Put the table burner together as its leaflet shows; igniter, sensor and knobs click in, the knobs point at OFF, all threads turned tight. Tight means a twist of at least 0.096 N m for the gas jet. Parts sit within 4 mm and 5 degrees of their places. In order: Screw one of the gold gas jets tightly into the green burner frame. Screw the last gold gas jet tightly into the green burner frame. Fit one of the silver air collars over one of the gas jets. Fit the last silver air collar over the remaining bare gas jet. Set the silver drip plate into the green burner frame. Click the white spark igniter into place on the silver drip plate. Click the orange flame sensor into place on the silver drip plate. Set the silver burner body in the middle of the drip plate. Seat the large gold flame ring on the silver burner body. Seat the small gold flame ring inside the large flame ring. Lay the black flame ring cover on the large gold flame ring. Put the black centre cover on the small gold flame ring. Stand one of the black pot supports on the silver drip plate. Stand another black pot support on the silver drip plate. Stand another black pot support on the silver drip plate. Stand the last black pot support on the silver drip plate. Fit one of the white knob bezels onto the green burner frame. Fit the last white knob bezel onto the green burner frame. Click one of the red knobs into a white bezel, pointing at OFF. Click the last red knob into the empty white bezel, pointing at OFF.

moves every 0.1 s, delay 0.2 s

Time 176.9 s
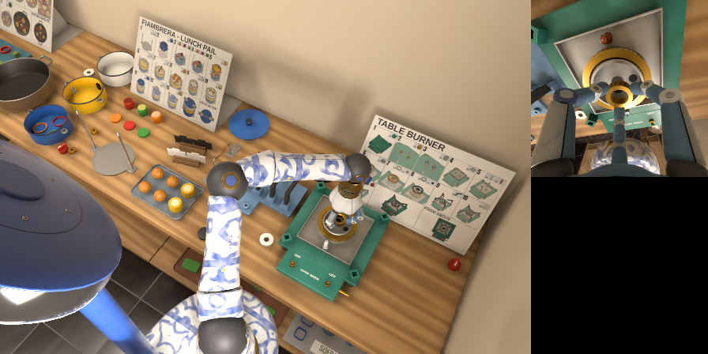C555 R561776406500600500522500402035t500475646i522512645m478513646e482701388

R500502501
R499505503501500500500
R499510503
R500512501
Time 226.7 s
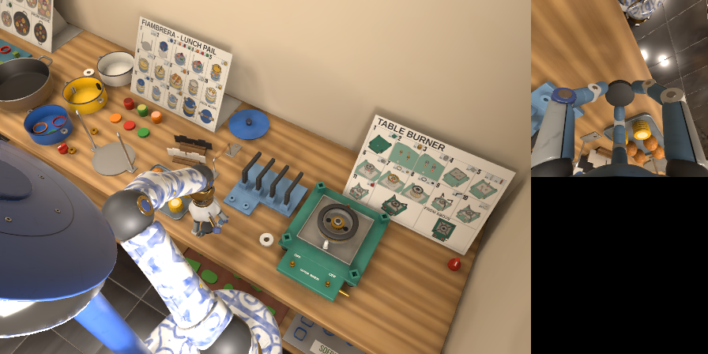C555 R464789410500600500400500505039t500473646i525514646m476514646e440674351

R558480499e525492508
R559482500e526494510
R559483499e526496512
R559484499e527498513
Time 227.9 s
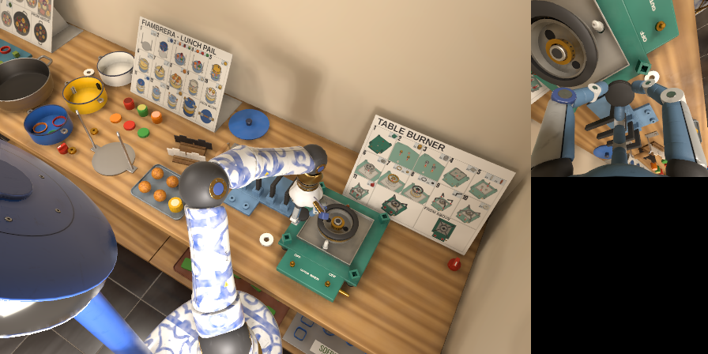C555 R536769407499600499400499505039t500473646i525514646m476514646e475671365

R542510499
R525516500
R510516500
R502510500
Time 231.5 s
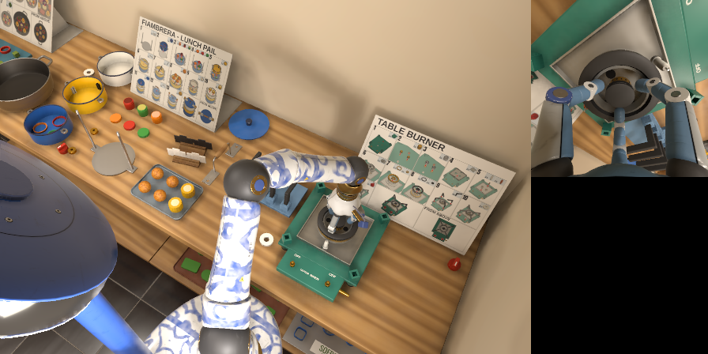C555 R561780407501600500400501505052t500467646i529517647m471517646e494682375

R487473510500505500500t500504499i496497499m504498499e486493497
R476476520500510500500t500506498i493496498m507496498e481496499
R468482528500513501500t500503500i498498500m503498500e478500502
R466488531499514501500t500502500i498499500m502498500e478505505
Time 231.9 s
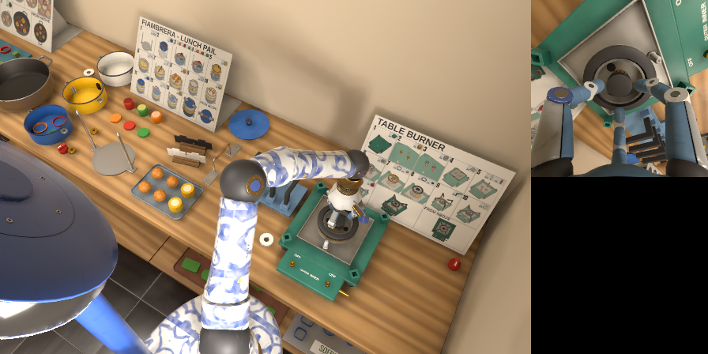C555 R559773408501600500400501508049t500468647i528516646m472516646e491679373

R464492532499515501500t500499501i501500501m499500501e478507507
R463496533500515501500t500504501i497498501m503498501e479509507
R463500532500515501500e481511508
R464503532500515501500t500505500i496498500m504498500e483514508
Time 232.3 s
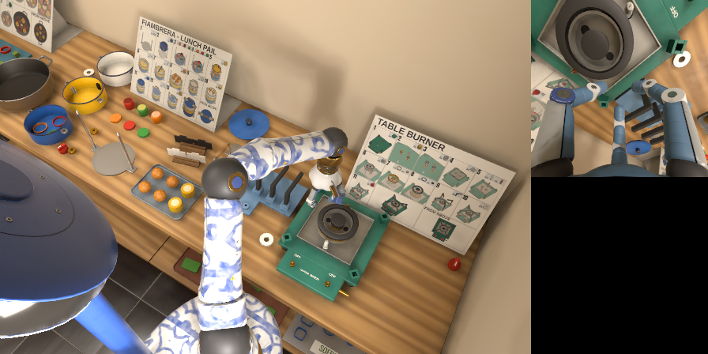C555 R546767421500600500404501528041t500471646i525514646m476514646e481681375

R467509530500514500500t500502500i499500500m501500500e485516509
R471515526500512500500t500505498i494497498m505497498e487517509
R482519516500507501500t500502500i498499500m502499500e493513508
R493519506501503501500t500503499i497498499m503498499e497509506
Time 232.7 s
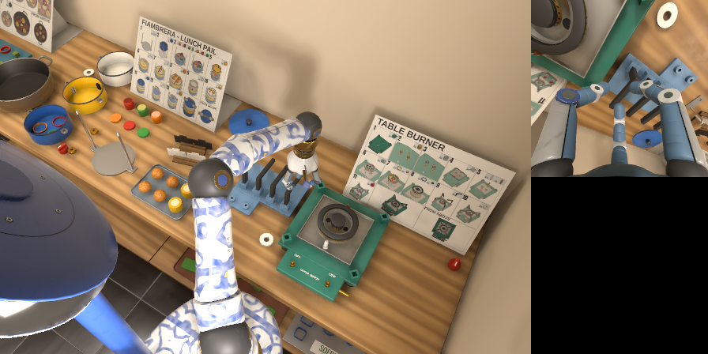C555 R531768435500600500412501548034t500476647i522512647m478512647e474686378

R500513501t500505499i494497498m506497498
R500506500t500501500i499500500m501500500
R500502500t500503499i496498499m504498499
Rt500497501i503501502m497502502
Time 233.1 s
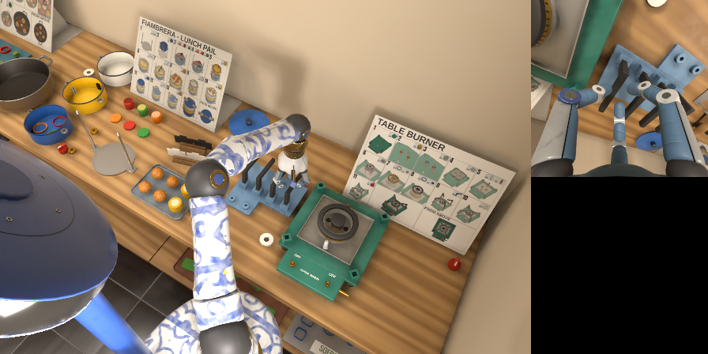C555 R526776439500600500416500554025t500479646i518510645m482510645e472691381

R501501499
hold
R500500500
Ri501501500
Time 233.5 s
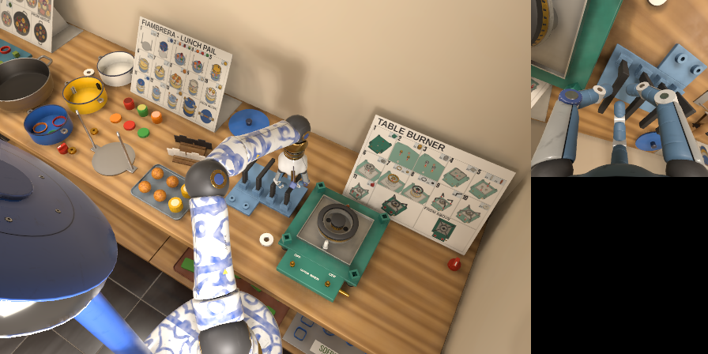C555 R527776439500600500416500554025t500479646i518510646m482510646e472691381

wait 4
R500500499
hold
hold
hold
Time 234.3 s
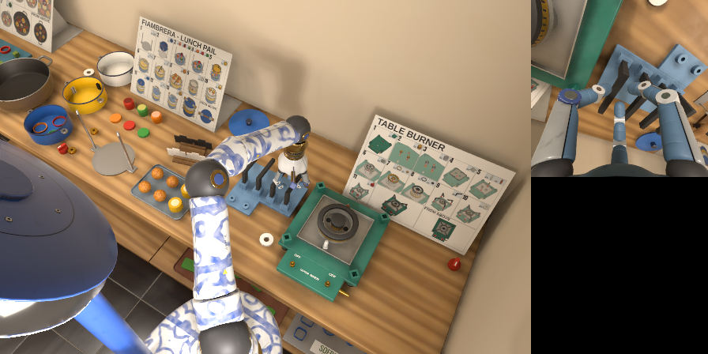C555 R526776439500600500416500554028t500478646i519511647m481511647e472691381

R501505500
R502511500499500500500
R502515500
R500514500
R500508499
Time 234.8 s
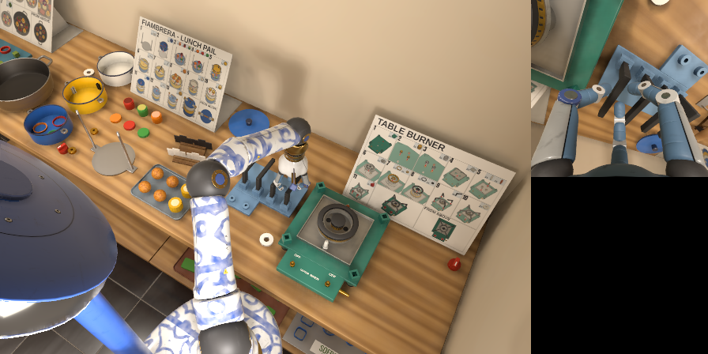C555 R527779439500600499416500554028t500478646i519511647m481511647e472692382

hold
hold
Rt500502500i497498500m503498500
Rt500504500i496497500m504497500
Rt500505500i495497500m505497500
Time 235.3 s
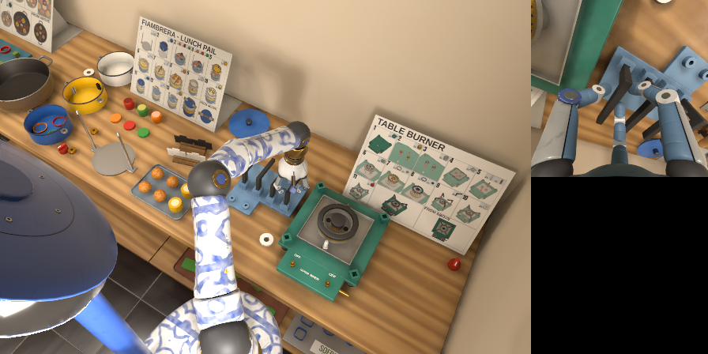C555 R527782439500600499416500554028t500478646i519511647m481511647e472694383

Rt500504501i495497500m505497500
Rt500504500i495497499m505497499
Rt500500499i500499500m505496500
R500500500t500499499m505496499
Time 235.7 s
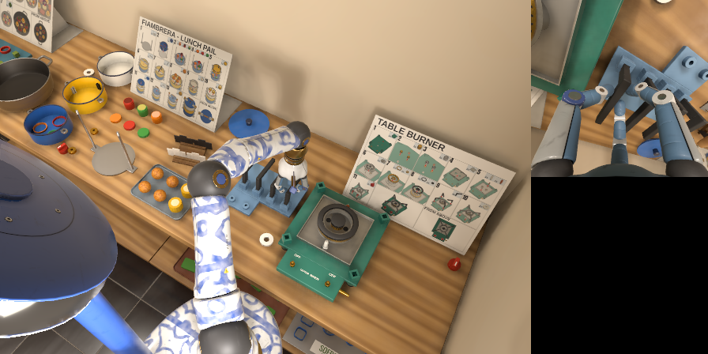C555 R527782439500600499416500554019t500483647i515509647m485509647e472693383

Rm505496499
Rm506495499
hold
Rm506495499
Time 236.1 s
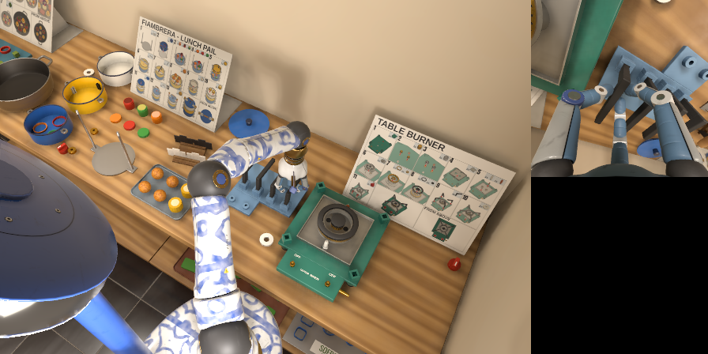C555 R527782439500600499416500554017t500481647i515508647m489507647e472694383

Rt500504498i494497497m506495496
Rt500512495i484491491m516489489
Rt500520490i476486484m524484480
R500498500t500521488i479487484m523483479
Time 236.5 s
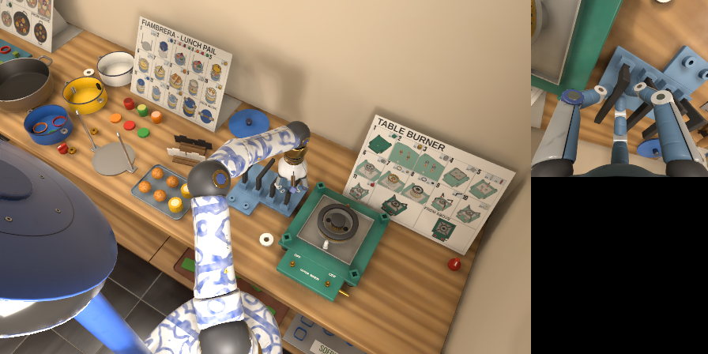C555 R527782439500600500416500554014t500481647i514508647m492507648e472694383

R500490500t500521488i482487486m522483481
R501481500i480487485m521483482
R501475499m520483482
R500475499e498492495
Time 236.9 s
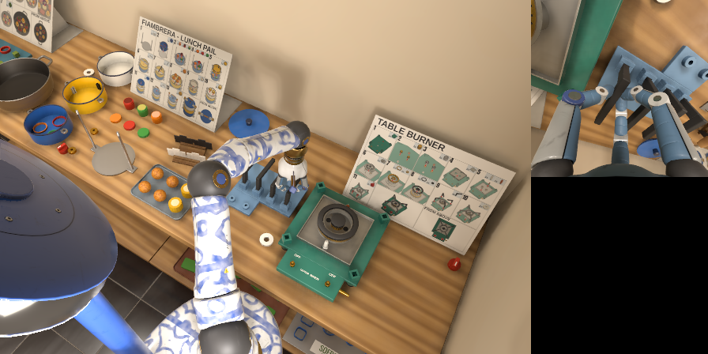C555 R527781439500600499416500554006t500483646i507506644m497506645e472693383

R500483500
hold
hold
hold
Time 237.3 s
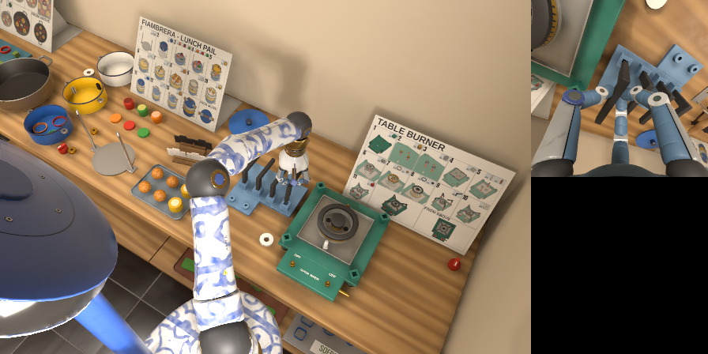C555 R527773439500600500416500554006t500483646i507506644m496506645e472690381

R500490491500504499500
R500481481500511499500
R501477466499520499500m519482482
R502480454499527498500e480478479
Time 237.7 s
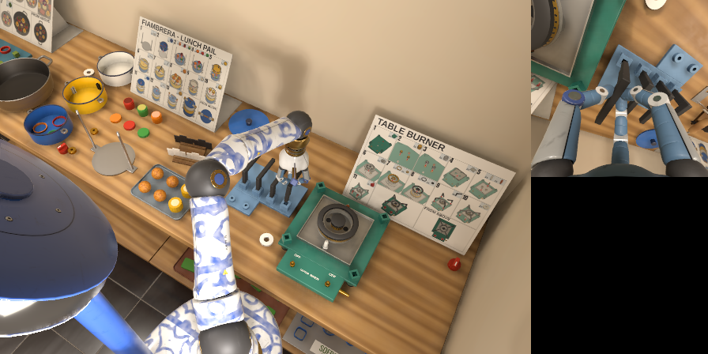C555 R527771438500600499417501555006t500483646i507506644m496506645e471689380

R502484447499532498500e476479477
R502489444499533498500e478482478
R503496447498532498500e480487481
R502503453498528498500e483494486
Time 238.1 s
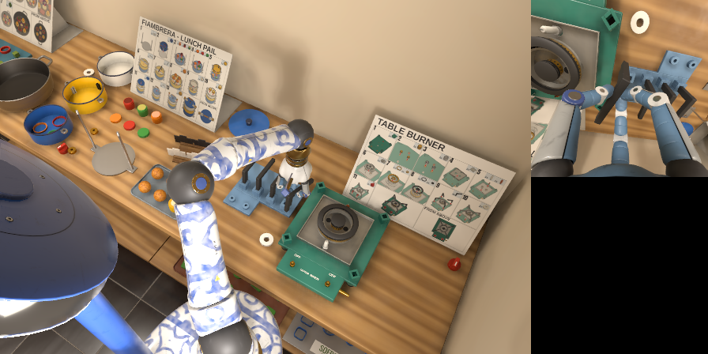C555 R528763420502600500441502581006t500483646i507506644m496505645e464679371

R501509469498519498500
R501514485499510499500t500521488m518482483
R501512496
R500507499
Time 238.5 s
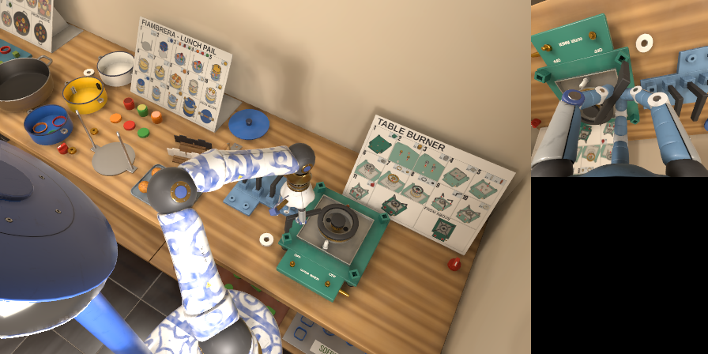C555 R528764402505600498476503597006t500483646i507506644m496505645e457675365

hold
R500500499
hold
hold
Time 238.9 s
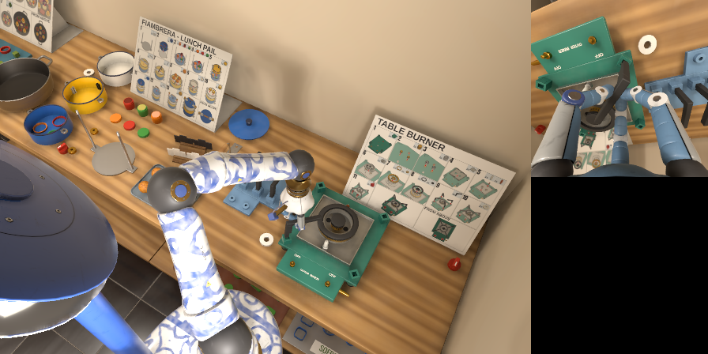C555 R528767401505600497479504598006t500483646i507506644m496505646e457676366

hold
R500504501499500498500
R499509501499500497500t501522488m517481484
R499513501
R500514500
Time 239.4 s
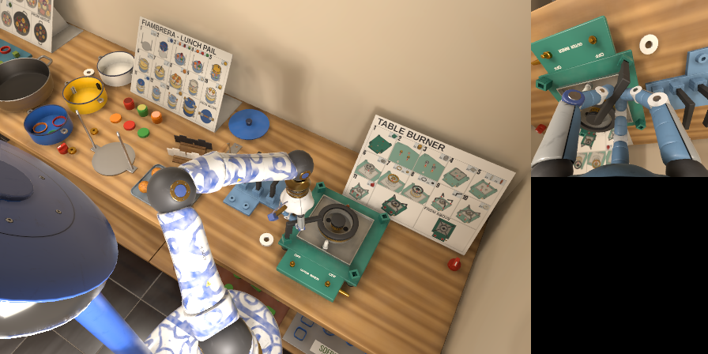C555 R528769401506600496479505598006t500483646i507506644m496505646e457677366

R501513500t500521489m523484480
R500510500e498505505
R500505499
hold
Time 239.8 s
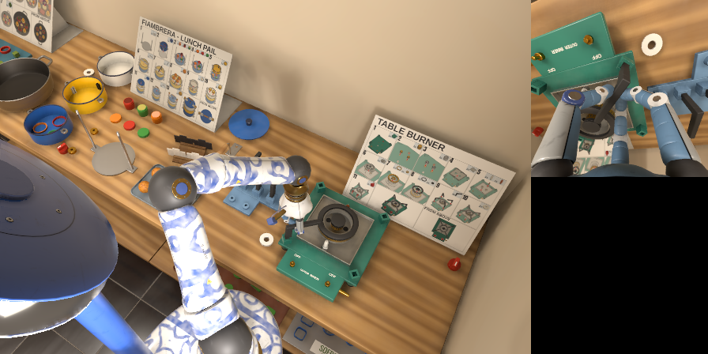C555 R528775401507600496479505598006t500483646i507506644m496505646e456679368

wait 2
R499502500t500511495i490493493m512491491
Rt500501500i499500500m501500500
Rt500499500i501500500m499500500
Rt500498500i501501500m499500500
Rt500498499i502501499m499500499
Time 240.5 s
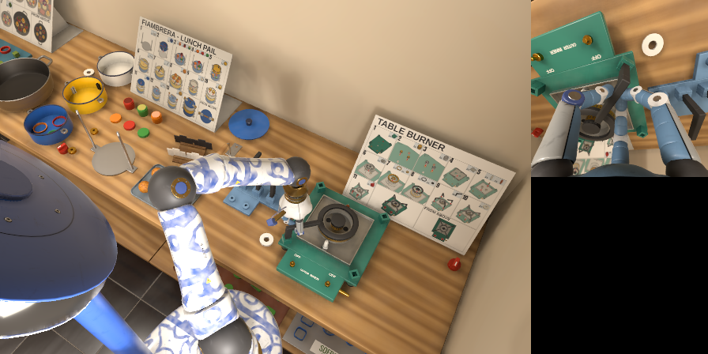C555 R528775401508600496479505598007t500482646i507506644m496506646e456680369

Rt500498499m498501499
Rt500494500i507503501m490504500
Ri508503502m485506500
Rt500498501i508503503m489504501
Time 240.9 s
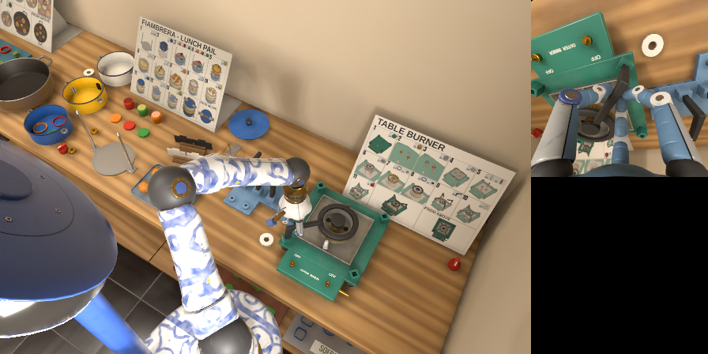C555 R528776401507600496479505598012t500479646i509507643m494507646e456680369

Rt500502501m494501501
Rt500503500i503501501
hold
hold
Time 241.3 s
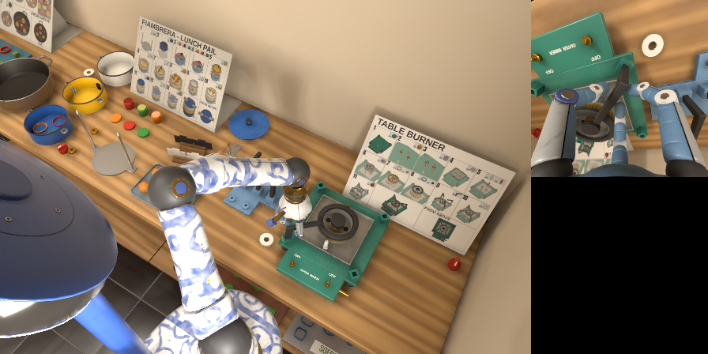C555 R528776401507600496479505598029t500476647i517511646m481512646e456680369

R500488499
R500477501500499500500
R498473508500495500500
R495476519500490501500e500496496
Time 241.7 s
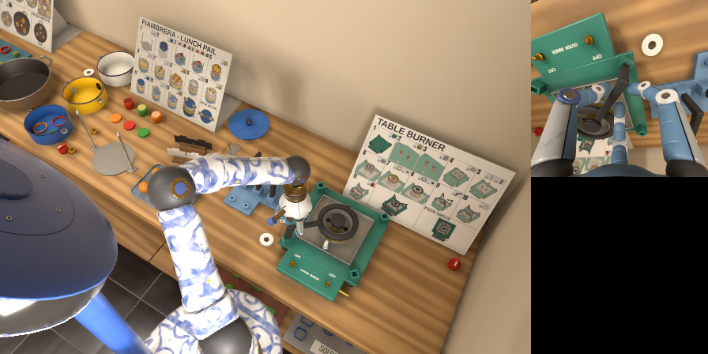C555 R528773401508600496479505598028t500478646i519511646m481511647e456680368

R490482534500483502500e504502503
R487489546500477503500e510506510
R486496553500473503500e514510515
R485501554500473503500e515514518
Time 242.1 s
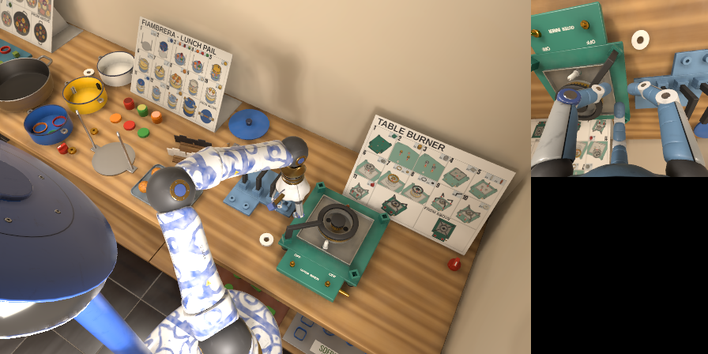C555 R525764411506600497462505592028t500478646i519511646m481511647e456678367

R485506554501472503500e516518520
R485510552502473503500e517520520
R488516545502477503500e516521519
R491520535502482502500e513521517
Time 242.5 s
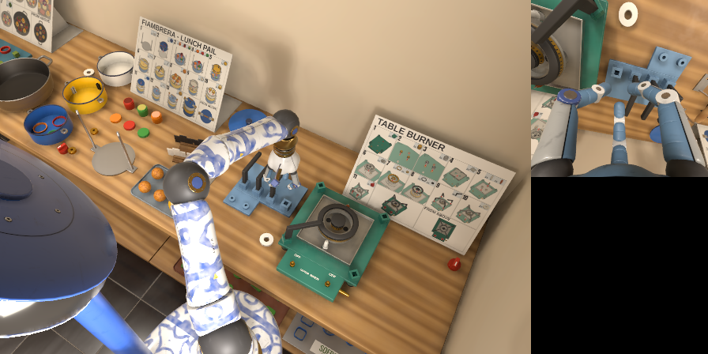C555 R519765434503600498429503570028t500478646i519511646m481511647e462684374

R495521520502490502500
R497519508502496501500
R499513502
R500507500
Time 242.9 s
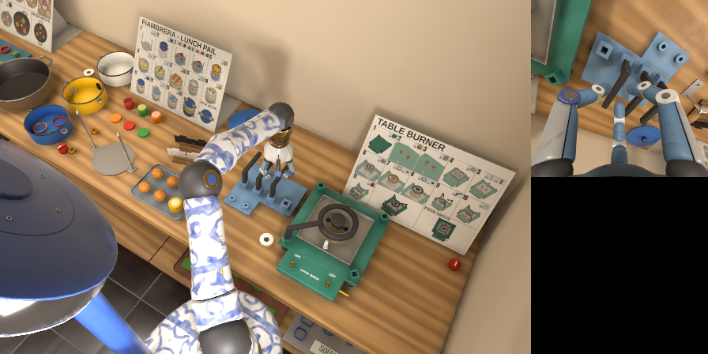C555 R516773446500600499415501553028t500478646i519511646m481511647e468692381

hold
R501501500
hold
R500500500
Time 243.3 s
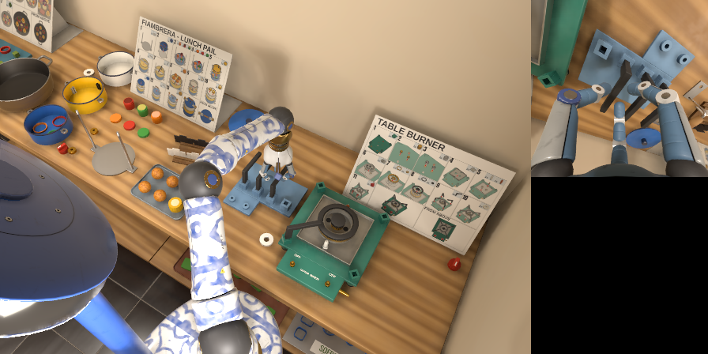C555 R516776446501600500415500553028t500478646i519511646m481511647e468693382

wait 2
R499507500
R498514501500501501500
R498517501
R499515500
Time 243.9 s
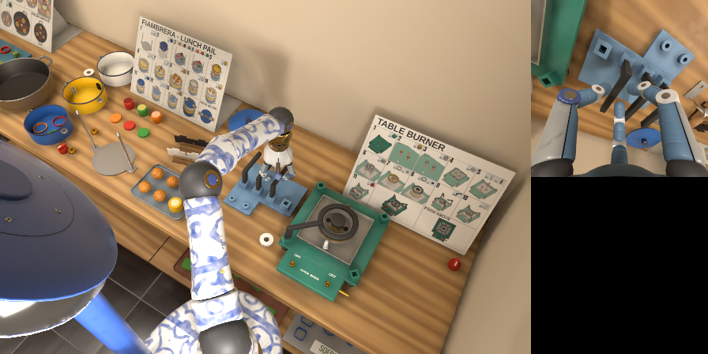C555 R516777446501600500415500553028t500478646i519511646m481511647e468694382

R500509499
hold
hold
Rt500502500i498499500m503499500
